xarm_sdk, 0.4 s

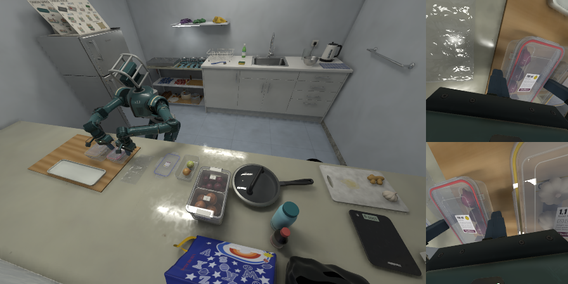R 501 161 900, -6 27 -96, 20 -94 -27, 0. L 477 283 899, 6 -28 -96, 21 -94 29, 0. Base. Camera 784 1147 1640, -62 -36 -69, -47 88 -4
right.set_servo_cartesian([501.4, 161.1, 899.7, -164.1, -0.1, 11.9])
right.set_gripper_position(0)
left.set_servo_cartesian([477.3, 283.3, 899.2, 163.3, 0.0, 12.5])
left.set_gripper_position(0)
base.move(0.0, 0.0, 0.0)

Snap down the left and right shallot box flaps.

right.set_servo_cartesian([501.3, 157.9, 898.7, -163.3, -0.2, 12.0])
right.set_gripper_position(3)
left.set_servo_cartesian([476.6, 286.8, 898.2, 162.6, 0.0, 12.1])
left.set_gripper_position(6)
base.move(0.1, -0.2, 0.0)
